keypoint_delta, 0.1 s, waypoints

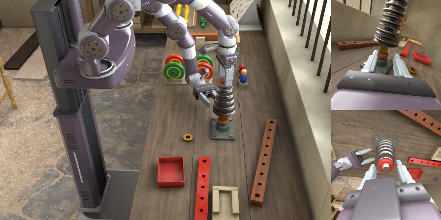R 199 802 1233, 0 100 -1, 23 -1 -97, 59. L 168 977 1311, 35 0 -94, -93 -8 -35, 45. Base. Camera 1869, -3 61 79, 100 5 0

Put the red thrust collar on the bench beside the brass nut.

R500500500513500447488500553 L500500501 B500500500
